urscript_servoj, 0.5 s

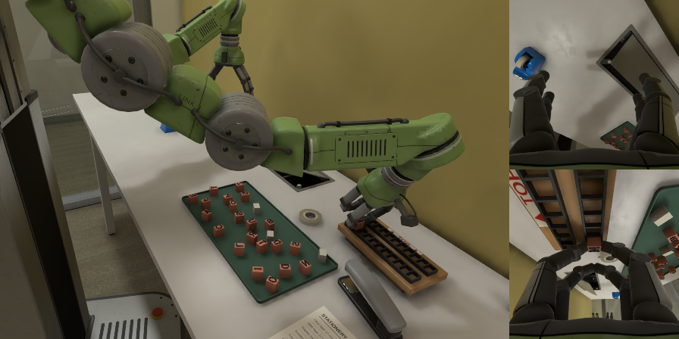R joints 8 36 11 49 75 -132 -149, 601 -159 68, -11 45 -88, -97 -24 0, 13, tips 18 -14 146, 18 15 146, -18 5 142, -18 -5 142. L joints 34 -19 77 58 111 158 -134, 409 421 162, 0 0 -100, 86 -50 0, 126, tips 18 74 147, 18 -74 147, -18 -74 147, -18 74 147. Torso joints 690. Base. Camera 233 -717 504, 21 85 -48, 98 -21 6
servoj([0.1386, 0.6224, 0.1903, 0.8465, 1.3053, -2.2978, -2.6047]) # right
rq_move(228) # right
set_thumb([0.018, -0.014, 0.146]) # right
set_index([0.018, 0.015, 0.146]) # right
set_middle([-0.018, 0.005, 0.142]) # right
set_ring([-0.018, -0.005, 0.142]) # right
servoj([0.6001, -0.3326, 1.3508, 1.0169, 1.9365, 2.7640, -2.3314]) # left
rq_move(0) # left
set_thumb([0.018, 0.074, 0.147]) # left
set_index([0.018, -0.074, 0.147]) # left
set_middle([-0.018, -0.074, 0.147]) # left
set_ring([-0.018, 0.074, 0.147]) # left
set_torso([0.690])
set_base([0.000, 0.000, 0.0000])

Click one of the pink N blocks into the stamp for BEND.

servoj([0.1375, 0.6214, 0.1939, 0.8470, 1.3079, -2.3015, -2.5996]) # right
rq_move(216) # right
set_thumb([0.018, -0.018, 0.146]) # right
set_index([0.018, 0.018, 0.146]) # right
set_middle([-0.018, 0.008, 0.143]) # right
set_ring([-0.018, -0.008, 0.143]) # right
